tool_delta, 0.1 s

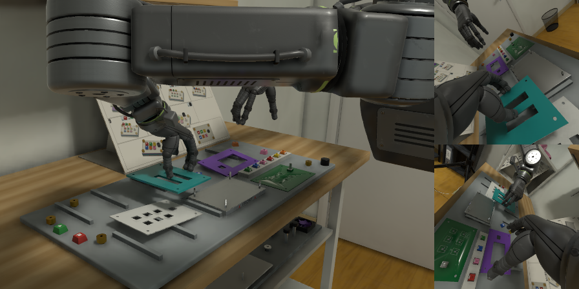R 104 222 929, 0 100 0, -84 0 -53, 81, tips 13 -10 103, 18 89 104, 3 90 105, -11 90 102, -24 88 86. L -68 289 752, 2 100 -1, -58 0 -81, 40, tips 11 -14 104, 20 -66 105, 5 -68 105, -8 -35 48, -17 -32 46. Base. Camera 361, 1 30 95, 100 -3 0

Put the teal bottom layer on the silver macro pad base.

R500500500t500500500r500500500 L513494501500500524485t503478494i499511498m500510498r500500500l500500500 B500500500
